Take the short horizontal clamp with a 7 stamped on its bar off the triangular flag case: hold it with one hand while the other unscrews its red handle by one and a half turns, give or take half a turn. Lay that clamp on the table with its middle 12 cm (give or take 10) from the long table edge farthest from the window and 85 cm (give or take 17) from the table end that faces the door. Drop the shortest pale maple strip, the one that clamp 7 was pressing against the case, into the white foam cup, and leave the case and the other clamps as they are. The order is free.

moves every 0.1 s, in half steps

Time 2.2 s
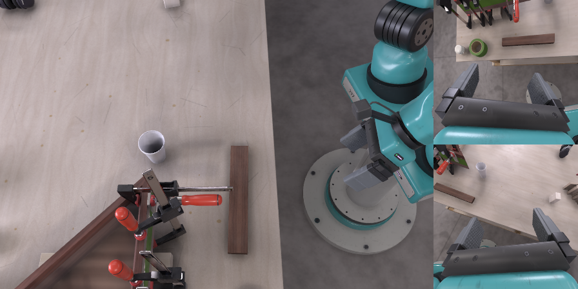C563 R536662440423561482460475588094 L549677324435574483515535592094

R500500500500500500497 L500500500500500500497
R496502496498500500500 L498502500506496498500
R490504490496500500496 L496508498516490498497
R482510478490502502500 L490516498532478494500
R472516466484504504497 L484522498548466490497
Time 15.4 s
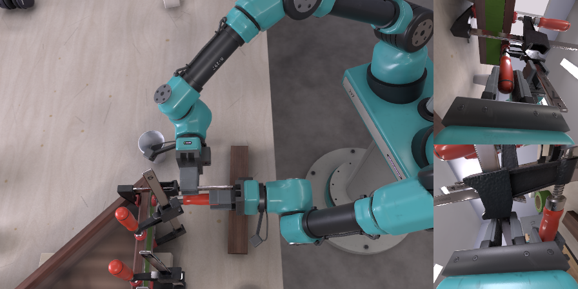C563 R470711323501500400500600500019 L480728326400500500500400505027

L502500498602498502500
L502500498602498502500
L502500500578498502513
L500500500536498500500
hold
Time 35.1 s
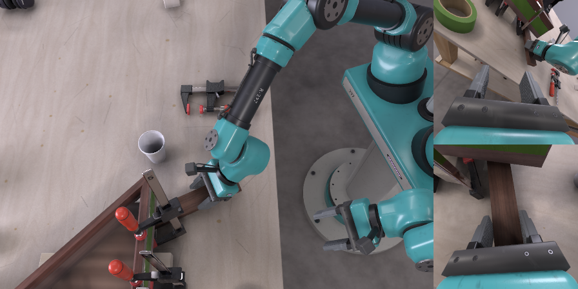C563 R472751335437573474463500593050 L542724304413550498474459588059

R528492518504502494500
R536490520504504492500
R542488522502504492500
R546490524502506492500
R550492522502506494500
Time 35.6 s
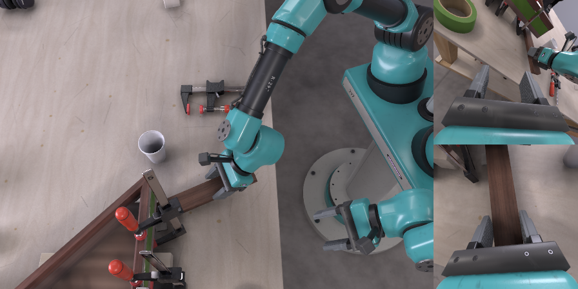C563 R481748340440577478466501594050 L542724304413550498474459588059

R552492520502508496500
R554494520502510496500
R558496518502510498500
R558498516502510498500
R556500514500510498500
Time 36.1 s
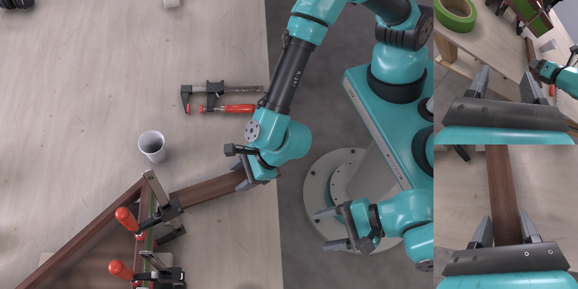C563 R498747346441579485476500597050 L542724304413550498474459588059

R554500512500510500500
R544500508500510500500
R532500506500508500500
R522500504500504504500
R514498500498502510500
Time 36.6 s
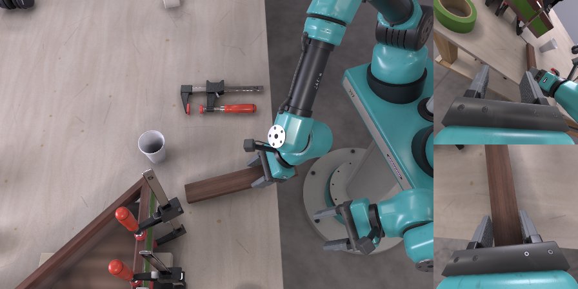C563 R508747348438578489482500598050 L542724304413550498474459588059

R512500500496502518500
R512502500496502522500
R508502500498500514500
hold
hold
hold
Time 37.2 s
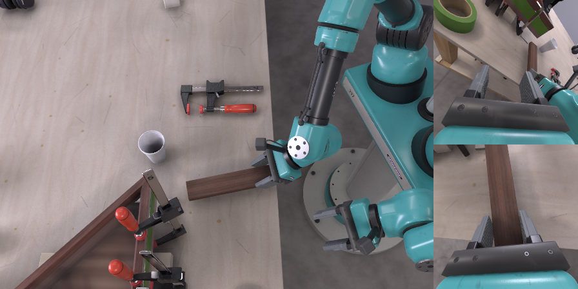C563 R510748348430570488483500599050 L542724304413550498474459588059

R484492492502498496500
R466484484502496490500
R448478478502494484500
R440476476502492484500
R436480474504492484500
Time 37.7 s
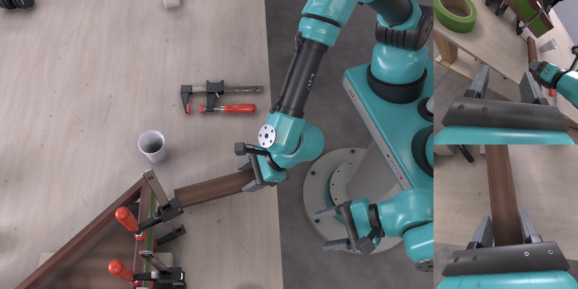C563 R501744344437577487480500598050 L542724304413550497474459588059

R438486474504494484500
R446492478502498486500
R460496486500498492500
R476504492502498494500
R490512498502500496500
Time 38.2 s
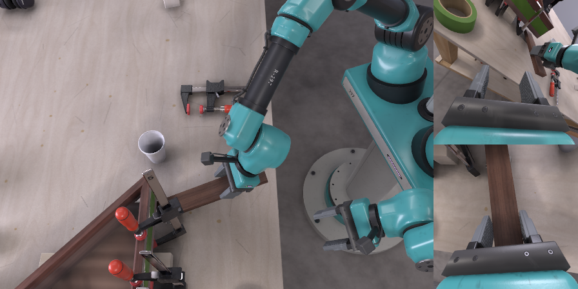C563 R487742339448584487476500597050 L542724304413550497474459588059

R504510502
R516504508
R528500512500502500500
R536500516
R544500520500502498500
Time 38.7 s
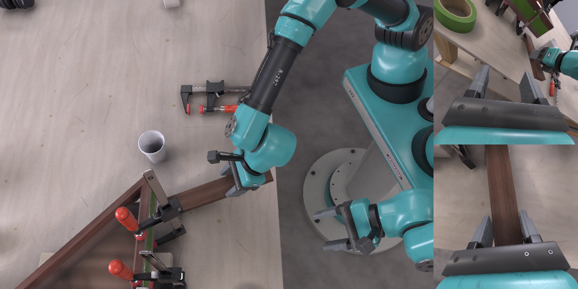C563 R492744341449585488477500597050 L542724304413550498474459588059

R546500522500502498500
R548500520502504498500
R548502518502504500500
R544502518500504498500
R534500516500502500500
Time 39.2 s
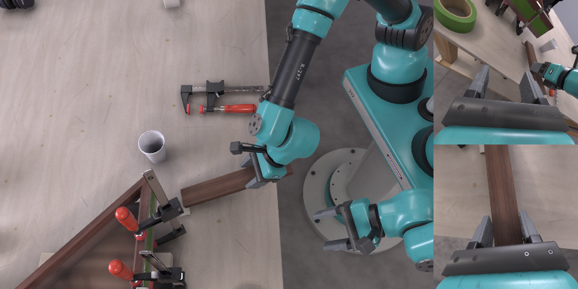C563 R505744346449585489480500598050 L542724304413550498474459588059

R524500512500500506500
R512498512498494512500
R504498512492480520500
R500498512488466526500
R494498510486454522500
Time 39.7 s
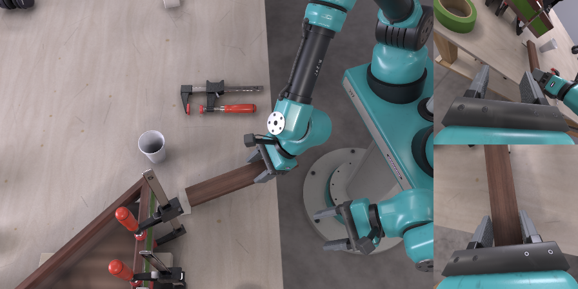C563 R508744349441578480469501595050 L542724304413550498474459588059

R490500508486444514500
R486506506490436508500
R484512504496430504500
R480516498500426504500
R472518490498426506500
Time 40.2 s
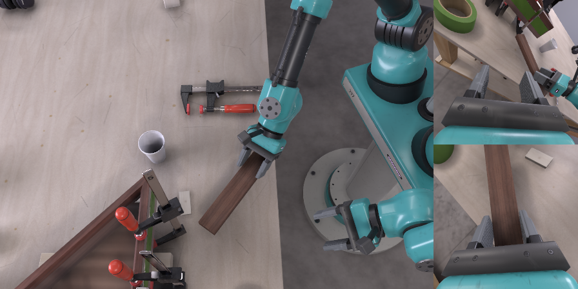C563 R505747351463569438416504555050 L542724304413549498474459588059

R468522484498430506500
R470526484496436508500
R478530488496454508500
R484532494498474504500
R492524496498488502500
